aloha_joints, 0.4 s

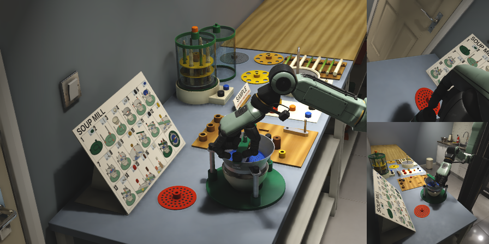R joints -23 3 114 6 -79 -9, 527 232 168, 2 1 -100, 84 54 3, 16, tips 22 32 129, 23 81 131, 8 52 89, -14 48 79. Torso joints 826. Base. Camera -66 1457 1059, 46 -74 -49, -87 -50 -6
[-0.397, 0.045, 1.990, 0.109, -1.372, -0.160, 0.13, 0.022, 0.032, 0.129, 0.023, 0.081, 0.131, 0.008, 0.052, 0.089, -0.014, 0.048, 0.079, 0.826, 0.000, 0.000, 0.000]

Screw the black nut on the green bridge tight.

[-0.267, 0.141, 1.870, 0.473, -1.517, -0.713, 0.13, 0.022, 0.032, 0.129, 0.023, 0.081, 0.131, 0.008, 0.052, 0.090, -0.014, 0.048, 0.080, 0.826, 0.000, 0.000, 0.000]
